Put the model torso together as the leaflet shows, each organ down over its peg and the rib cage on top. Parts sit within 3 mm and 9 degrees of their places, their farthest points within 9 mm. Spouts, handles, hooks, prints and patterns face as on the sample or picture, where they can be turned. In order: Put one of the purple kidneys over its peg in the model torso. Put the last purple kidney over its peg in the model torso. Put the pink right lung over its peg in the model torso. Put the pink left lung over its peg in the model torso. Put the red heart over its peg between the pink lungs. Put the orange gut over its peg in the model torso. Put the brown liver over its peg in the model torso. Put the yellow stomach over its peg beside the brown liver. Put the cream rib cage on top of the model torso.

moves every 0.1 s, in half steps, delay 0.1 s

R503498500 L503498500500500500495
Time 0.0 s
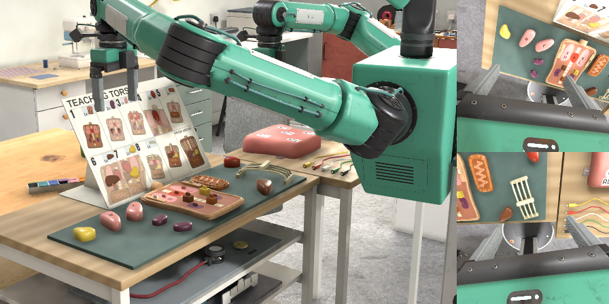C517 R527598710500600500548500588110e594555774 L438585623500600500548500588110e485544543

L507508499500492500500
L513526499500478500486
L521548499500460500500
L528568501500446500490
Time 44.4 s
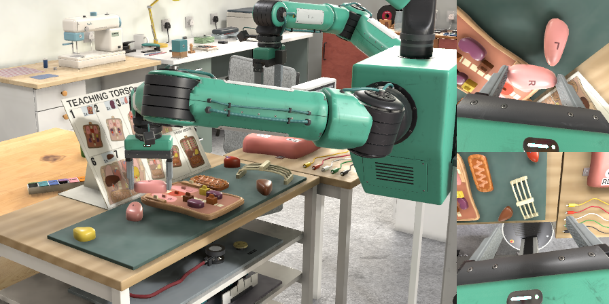C517 R527597710500600500548500588110e594555773 L453643647500600500401500511082e475567558

L525500532500570500500
L522504529500566500500
L518512522500552500500
L512518513500534500500e497506520
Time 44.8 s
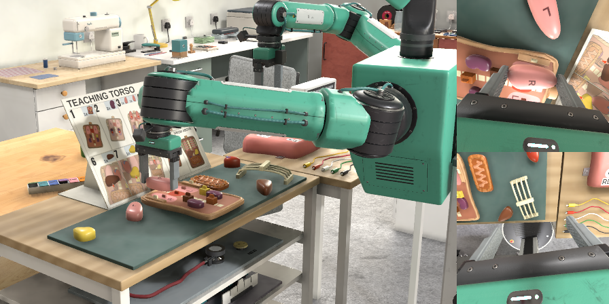C517 R527598710500600500548500588110e594555773 L457643654500600500420500559082e474569563

L507514504500516500500
L503502503
hold
hold
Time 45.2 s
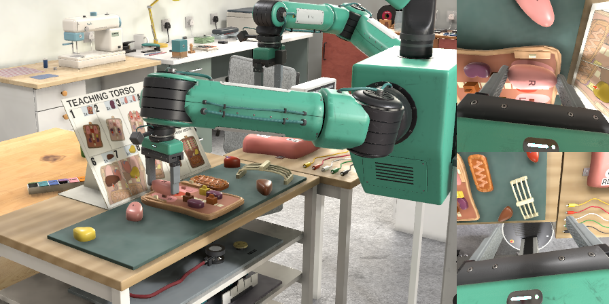C517 R527598710500600500548500588110e594555773 L459646655500600500430500571082e473570565

hold
hold
L502498496
hold
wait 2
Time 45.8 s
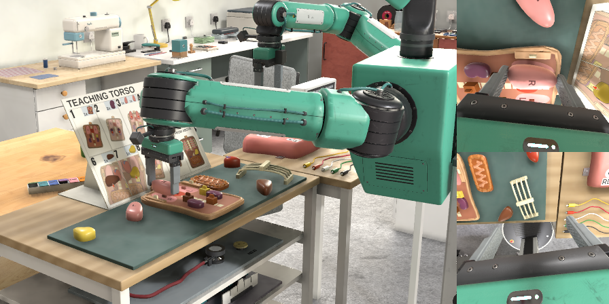C517 R527598710500600500548500588110e594555773 L459646655500600500430500571082e473570565

L501502499
L501508499
L501510499
L501508499500500500490
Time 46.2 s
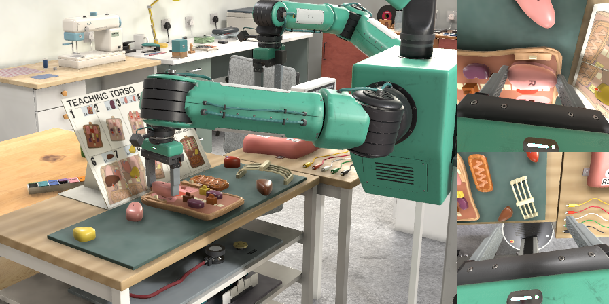C517 R527598710500600500548500588110e594555773 L459648655500600500430500571082e473570565

L501510499
L503510500
L503512500
L501514499
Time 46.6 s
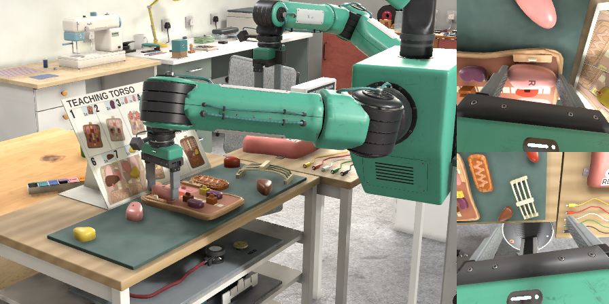C517 R527597710500600500548500588110e594555773 L459650655499600500430500571081e473571565

hold
hold
hold
L501504499500500500500
L501500499500500500510
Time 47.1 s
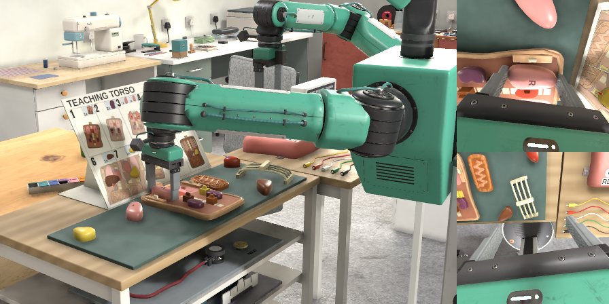C517 R528598710500600500548500588110e594555773 L459650655499600500430500571081e473572566

L501498499500500500509
hold
hold
R501502501500502500495 L504494499
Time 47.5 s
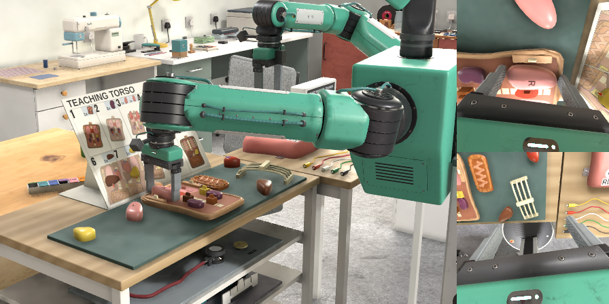C517 R527598710500600500548500588110e594555773 L459650655500600500430500571090e473572566

R491518508500516500500 L501478499
R480538516500532500490 L499460496500504500500
R465562527501548501500 L486448477500518500500
R457580536501562501490 L474448456500534500508
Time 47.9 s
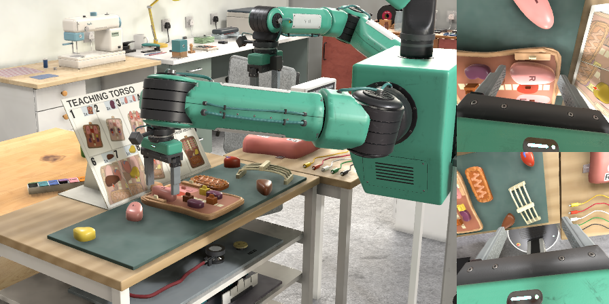C517 R524603713500600500561500579095e593557774 L458645654499600500432500573090e473570565

R451588538499570501500e484534501 L462464437500550500500
R450588537499570501490 L455486430500558500500
R450588540501570501500 L456508428500556500500
R450588540501570501489 L462524437500550500500e508514462
